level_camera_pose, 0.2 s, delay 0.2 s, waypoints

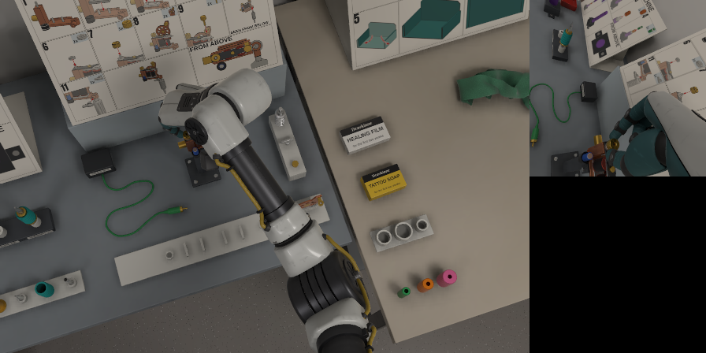R -139 1105 419, 0 100 0, -96 0 30, 2, tips 12 35 125, 18 59 125, 7 45 69, -10 41 62, -22 41 55. Base. Camera 1327, 0 96 29, 100 0 0
R465776355500600500404500530002t500500500i500500500m500500500r500500500l500500500 B500500500

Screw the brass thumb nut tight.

R465776355500600500405500531000t505505499i498496498m500500499r500500498
